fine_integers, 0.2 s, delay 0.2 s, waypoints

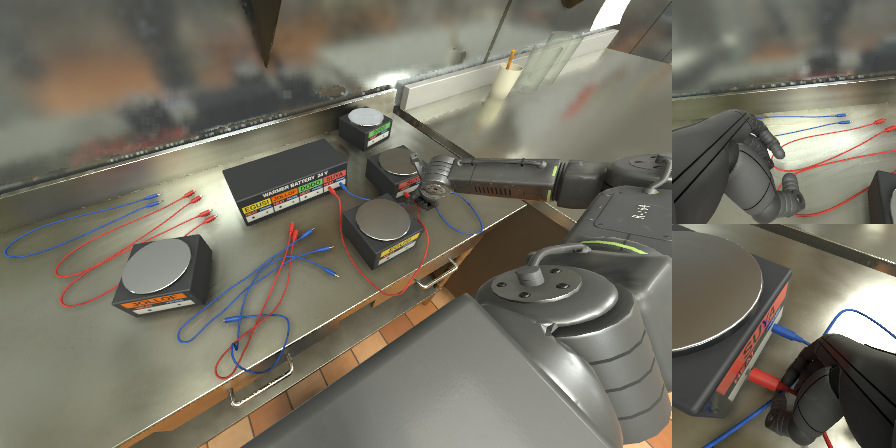R 443 -491 23, 41 30 -86, -3 -94 -35, 4, tips 15 27 91, 15 51 92, 5 36 62, -8 34 55, -18 33 50. L 562 360 208, 20 -51 -84, -94 -34 -2, 10, tips 15 -24 90, 14 -55 92, 5 -36 62, -8 -34 55, -18 -33 50. Base. Head -30 51. Camera 118 -38 553, 54 -32 -78, -51 -86 0
44264,-49136,2265,-27386,1475,-5811,394,1479,2727,9074,1493,5116,9167,540,3645,6231,-846,3355,5548,-1819,3317,4978,56153,35994,20826,22420,-15886,6825,971,1464,-2355,9006,1443,-5538,9150,533,-3634,6236,-846,-3433,5500,-1818,-3294,4973,0,0,0,-5303,8941

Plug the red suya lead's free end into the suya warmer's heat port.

44187,-49272,2196,-27382,1477,-5814,0,1476,3062,9071,1629,4444,9173,535,3696,6253,-850,3394,5534,-1800,3320,4989,56164,36029,20811,22433,-15788,6852,1029,1468,-2359,9006,1434,-5514,9147,531,-3641,6253,-849,-3440,5479,-1763,-3275,4974,2,72,2,-5303,8941
